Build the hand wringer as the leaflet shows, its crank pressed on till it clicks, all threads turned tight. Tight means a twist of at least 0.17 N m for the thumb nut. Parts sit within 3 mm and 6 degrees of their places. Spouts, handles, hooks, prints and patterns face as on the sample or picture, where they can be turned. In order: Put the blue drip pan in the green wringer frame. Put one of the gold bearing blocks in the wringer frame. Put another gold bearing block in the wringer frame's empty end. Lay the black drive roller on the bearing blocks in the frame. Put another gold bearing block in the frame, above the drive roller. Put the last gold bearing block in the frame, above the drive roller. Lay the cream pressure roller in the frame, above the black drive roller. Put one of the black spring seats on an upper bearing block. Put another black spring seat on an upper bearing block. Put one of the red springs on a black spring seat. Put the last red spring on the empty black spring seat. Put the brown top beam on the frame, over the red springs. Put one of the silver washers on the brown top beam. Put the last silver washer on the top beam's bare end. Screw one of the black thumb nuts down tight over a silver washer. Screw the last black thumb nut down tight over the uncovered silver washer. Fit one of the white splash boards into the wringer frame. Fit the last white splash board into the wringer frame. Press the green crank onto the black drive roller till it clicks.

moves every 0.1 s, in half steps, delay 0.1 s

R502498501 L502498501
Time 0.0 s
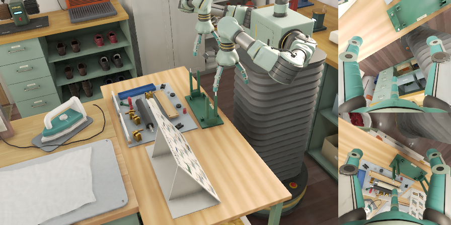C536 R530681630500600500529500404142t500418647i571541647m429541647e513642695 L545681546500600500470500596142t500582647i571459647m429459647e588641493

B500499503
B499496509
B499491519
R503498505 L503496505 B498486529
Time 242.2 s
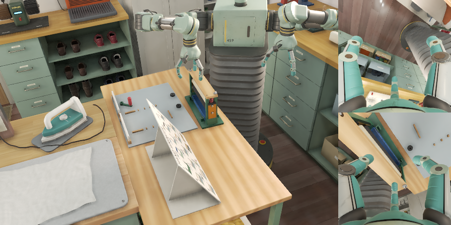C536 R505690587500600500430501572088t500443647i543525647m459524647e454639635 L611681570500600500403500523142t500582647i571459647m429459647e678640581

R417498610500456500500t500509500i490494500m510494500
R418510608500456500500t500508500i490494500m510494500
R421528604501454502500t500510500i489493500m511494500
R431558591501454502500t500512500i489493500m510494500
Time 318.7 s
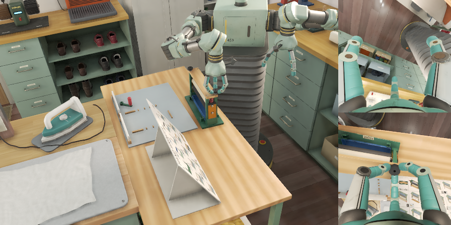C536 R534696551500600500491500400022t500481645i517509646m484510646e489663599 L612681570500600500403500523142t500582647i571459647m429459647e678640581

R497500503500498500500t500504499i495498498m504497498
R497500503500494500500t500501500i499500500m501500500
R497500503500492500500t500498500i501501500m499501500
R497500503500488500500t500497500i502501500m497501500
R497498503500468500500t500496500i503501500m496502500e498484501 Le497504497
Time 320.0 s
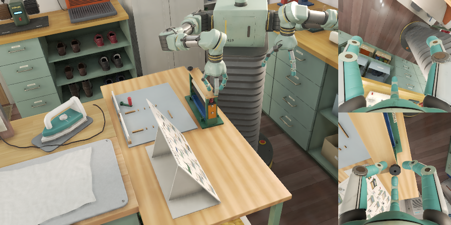C536 R534696551500600500595500468040t500472647i524514646m476514646e486652601 L612681570500600500403500523142t500582647i571459647m429459647e678641581

R499498504500362500500
R499496504500364500500
R499496504500364500500
R499498504500364500500
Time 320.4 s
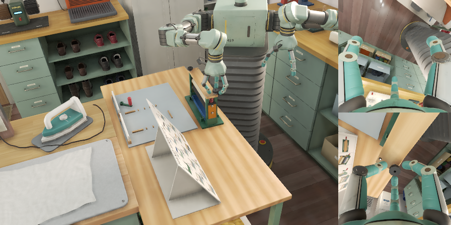C536 R534696551500600500588500548040t500473647i524514646m476514646e486647602 L612681570500600500403500523142t500582647i571459647m429459647e678641581

R497498503500362500500
R499498502500362500500
R499496502500362500500
R499498504500362500500
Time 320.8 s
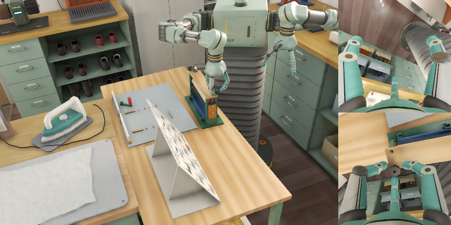C536 R534696551500600500525500597040t500473647i524514646m476514646e486642603 L612681570500600500403500523142t500582647i571459647m429459647e678641581

R499496504500362500500
R499498504500362500500
R499496502501362498500e504492501
R499498504501362498500
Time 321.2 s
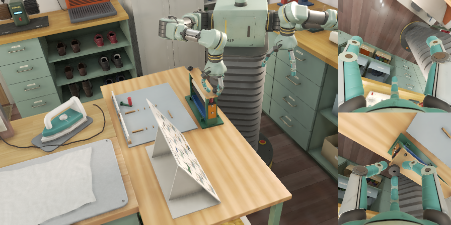C536 R534696551500600500445500584040t500473647i524514646m476514646e487639604 L612681570500600500403500523142t500582647i571459647m429459647e678641581

R498498501501362498500
R497498503498362499500
R499498504498364499500
R499496504500362500500
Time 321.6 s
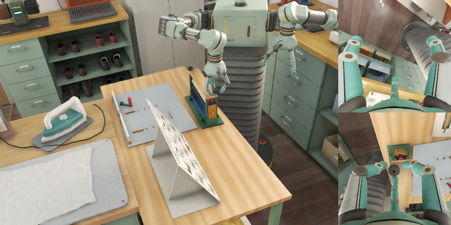C536 R534696551500600500401500516040t500473647i524514646m476514646e487637605 L612681570500600500403500523142t500582647i571459647m429459647e678640581

R499498504500362500500
R499496502500362500500
R499498504500362500500
R499498502500362500500
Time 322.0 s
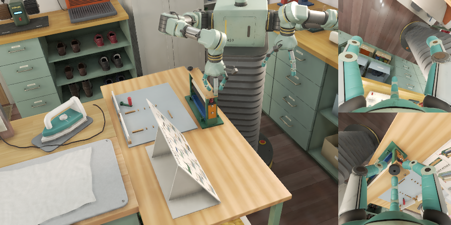C536 R534696551500600500421500439040t500473647i524514646m476514646e488634605 L612681570500600500403500523142t500582647i571459647m429459647e678640581

R499498504500366500500
R499496502500386500500
R499498504500412500500
R499498504500448500500
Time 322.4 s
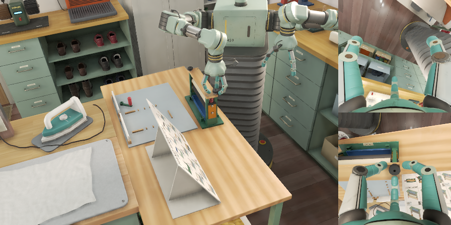C536 R534696551500600500480500402040t500473647i524514646m476514646e488632606 L612681570500600500403500523142t500582647i571459647m429459647e678640581

R499498504500474500500
hold
hold
hold
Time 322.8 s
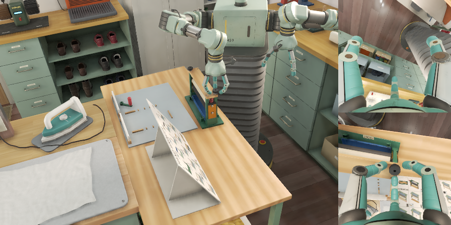C536 R534696551500600500492500400040t500473647i524514646m476514646e488632606 L612681570500600500403500523142t500582647i571459647m429459647e678640581

R499498504500504500500t500505500i497499501m503498501
R499498504500506500500i492495501
R499498504500508500500t500505500i495497500m504497500
R499498504500506500500t500505500i495497500m505497500
R499498502500506500500t500502500i497498499m503498499
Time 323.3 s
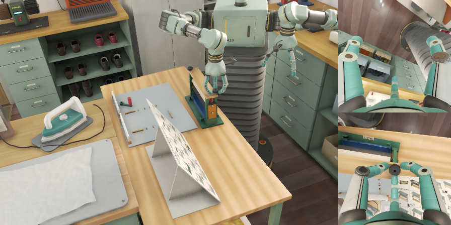C536 R534696551500600501488500401030t500478647i519511647m479512647e488632606 L612681570500600500403500523142t500582647i571459647m429459647e678640581

R499498502500510500500t500505498i493496497m507496497
R499498504500532500500t500506497i492495496m508496496
R499498504498560499500t500504498i495498498m504498498
R499496504498594499500i495497498e498518493
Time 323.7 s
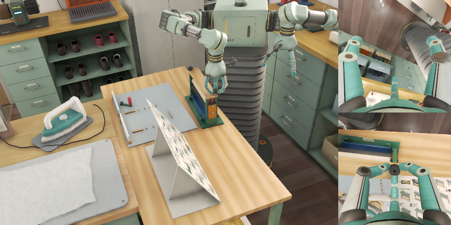C536 R534696551499600501477501403023t500481646i517509646m483510646e488632605 L612681570500600500403500523142t500582647i571459647m429459647e678640581

R499496504498618499500i494497498m504497499
R499496504500632500500t500504499
R499496504500636500500t500505498m505497498
R498498501500636500500i492496497m506496497
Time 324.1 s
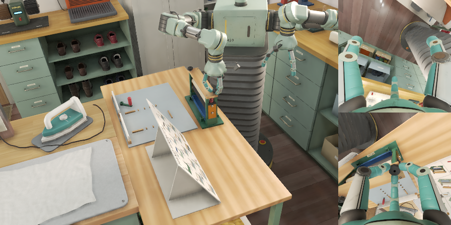C536 R534696551500600500420500439023t500480646i517509646m483510646e488635605 L611681570500600500403500523142t500582647i571459647m429459647e678640581

R499498502500636500500t500506498
R498498501498638499500
R497498503498638499500
R497498503498638499500
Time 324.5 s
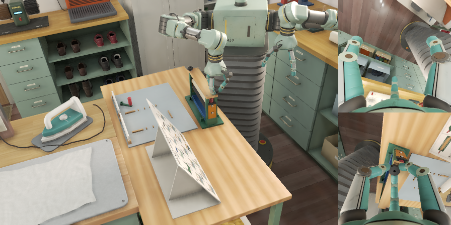C536 R534696551500600500401500517023t500481646i516509646m483509646e487637605 L612681570500600500403500523142t500582647i571459647m429459647e678640581

R497498503500638500500
R499498502500638500500
R499498502500638500500e502524492
R497498503500638500500i494495497m508497497
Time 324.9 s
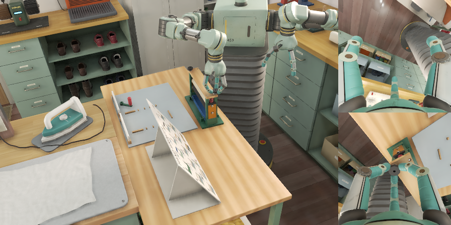C536 R534696551500600500446500584023t500481646i516510646m483509646e486640604 L612681570500600500403500523142t500582647i571459647m429459647e678640581

R497498503500638500500
R497498503500638500500
R497498503500638500500
R497498503500636500500
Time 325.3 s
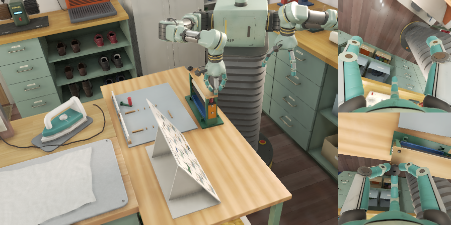C536 R534696551500600500525500597023t500481646i516509647m483510646e486643603 L612681570500600500403500523142t500582647i571459647m429459647e678641581

R497498503500636500500
R497498503500636500500e505528491
R497498503500638500500
R499498504500638500500i493495496m507495497
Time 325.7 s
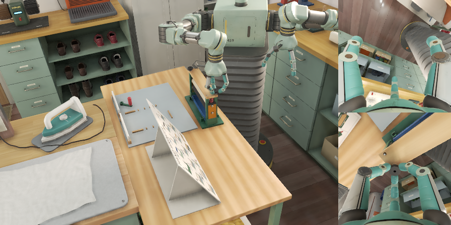C536 R534696551500600500588500548023t500481646i516510647m483510646e486647602 L612681570500600500403500523142t500582647i571459647m429459647e678641581

R499498504500638500500
R499498504500638500500
R499498504500638500500
R499498504500638500500
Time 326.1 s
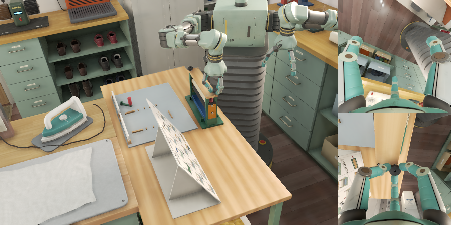C536 R534696551500600500595500468022t500481646i517510646m483510646e486651601 L612681570500600500403500523142t500582647i571459647m429459647e678641581

R499498504500636500500e512534489
R499498504500636500500
R499498504500634500500
R499498504500614500500e515542490
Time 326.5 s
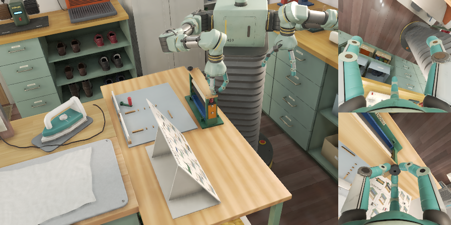C536 R534696551500600500541500409022t500481646i517509646m484509646e487657600 L612681570500600500403500523142t500582647i571459647m429459647e678640581

R499498504500588500500
R499498504500552500500
R499496504500526500500
hold
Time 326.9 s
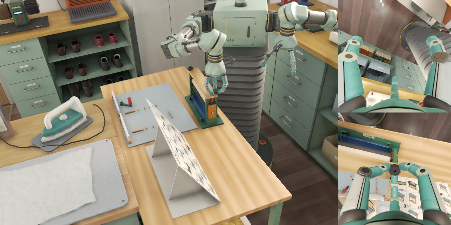C536 R534696551500600501492501400022t500481646i517509646m484509646e489663599 L612681570500600500403500523142t500582647i571459647m429459647e678641581

hold
hold
R499498504500496500500t500504498i494497497m504496498
R499498504500494500500t500501499i498499499m501499499
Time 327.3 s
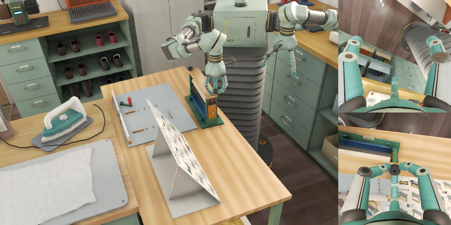C536 R534696551500600501491501400022t500481646i517509646m484509646e489663599 L612681570500600500403500523142t500582647i571459647m429459647e678641581

R499498504500492500500t500499500i501500500m499500500
R499496504500488500500t500498500i502501500m498501500
R499496504500468500500t500497500i503501500m497502500e498482501 Le497500497
R499498502500440500500t500496500i504502500m497502500
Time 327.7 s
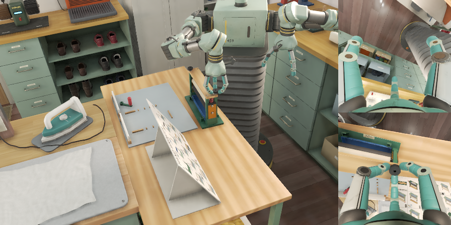C536 R534696552500600501499501400027t500479646i519511646m481511646e489662599 L612681570500600500403500523142t500582647i571459647m429459647e678641581

R498498501498408499500t500493500i505503500m495503500e493464504
R499498504498384499500
R497496503500370500500
R499496504500364500500
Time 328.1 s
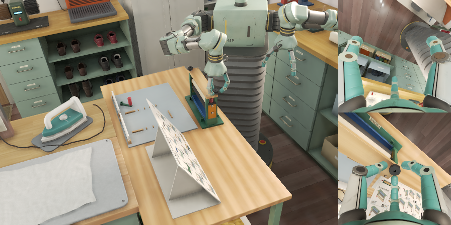C536 R534696551499600500558500419039t500472646i524513646m477513646e487656600 L612681570500600500403500523142t500582647i571459647m429459647e678641581

R499498502500362500500
R499498502501362498500m499501500
R499498504500362500500
R497496503500364500500
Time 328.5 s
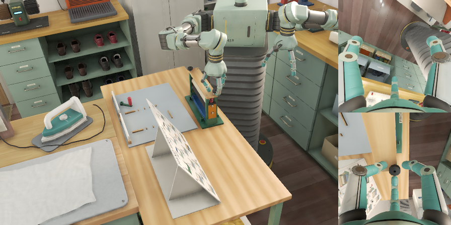C536 R534696551500600500599500488040t500472646i524513646m476514646e486651602 L612681570500600500403500523142t500582647i571459647m429459647e678641581

R499498504500362500500
R499496504500362500500
R499498504500362500500
R497496503500364500500
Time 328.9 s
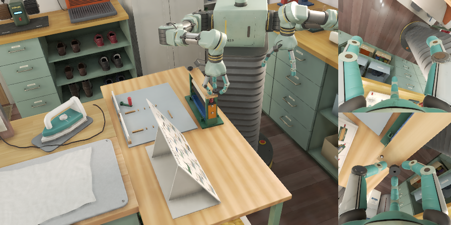C536 R534696551500600500576500565040t500472646i524513646m476514646e486646603 L612681570500600500403500523142t500582647i571459647m429459647e678641581

R499498502500364500500
R499496502500362500500
R499498504500362500500
R499498504500362500500
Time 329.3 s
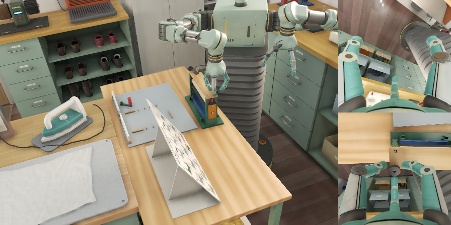C536 R534696551500600500504500600040t500472646i524513646m476514646e486641604 L612681570500600500403500523142t500582647i571459647m429459647e678641581

R499498504500362500500e504492499
R499496502500362500500
R499498504501362498500
R499498504501362498500
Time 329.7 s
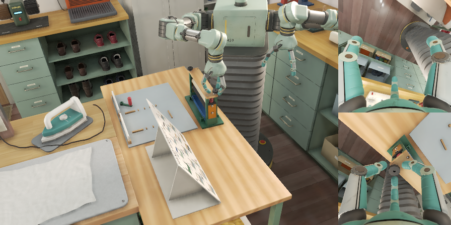C536 R534696551500600500429500571040t500472646i524513646m476514646e486639604 L612681570500600500403500523142t500582647i571459647m429459647e678640581

R499498504500362500500
R497496503500362500500
R499496502500362500500
R499498502500362500500
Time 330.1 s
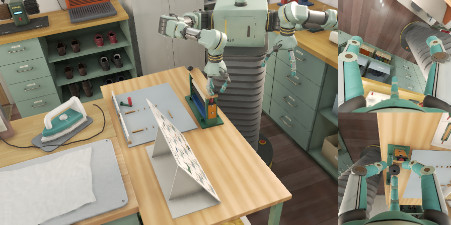C536 R534696552500600501400500496040t500472646i524513646m476514646e487636605 L612681570500600500403500523142t500582647i571459647m429459647e678641581

R499498502500362500500
R499498504501362498500
R499498504501362498500
R499498504501366498500
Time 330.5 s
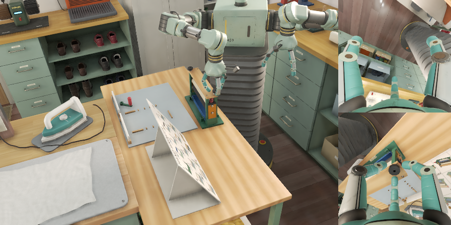C536 R534696551500600501436501424040t500472646i524513646m476514646e488634605 L612681570500600500403500523142t500582647i571459647m429459647e678641581

R499498504498386499500
R499498504500412500500
R499498504500448500500
R499496502500476500500
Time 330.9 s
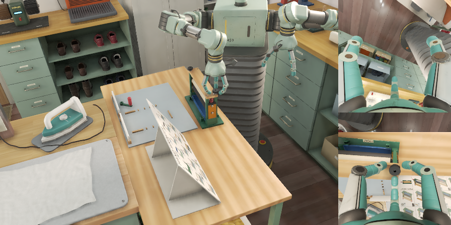C536 R534696552500600501488501401040t500472646i524513646m476514646e488632606 L612681570500600500403500523142t500582647i571459647m429459647e678641581

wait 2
R499498504
Rt500504500i496498500m503498500
R499498504500502500500m508495500
R497498503500504500500t500504500i496498500m504498500
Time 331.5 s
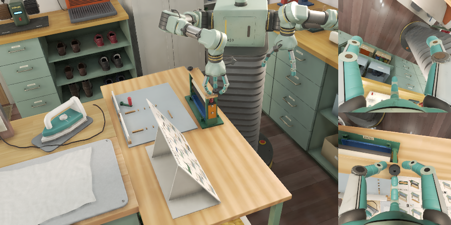C536 R534696551500600500491500400037t500474646i523513647m477513646e488632606 L612681570500600500403500523142t500582647i571459647m429459647e678641581

R497498503500506500500t500504500i496498500m504498500
R499498504500506500500t500504500i496498500m503498500
R499498504500508500500t500504500
R499498504500512500500i497498499m503498499
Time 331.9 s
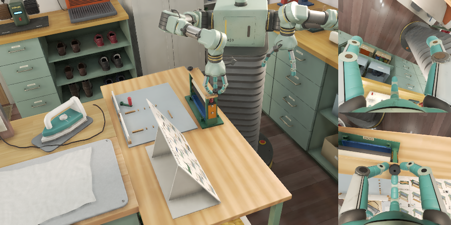C536 R534696551500600501488501401026t500479646i518510647m482510646e488632606 L612681570500600500403500523142t500582647i571459647m429459647e678641581

R499498504500532500500t500504498i493496497m506496497
R499498502500558500500t500503498i494497497m505497497
R499498502500592500500t500504498i493497497m505497498e500518494
R499496504500616500500
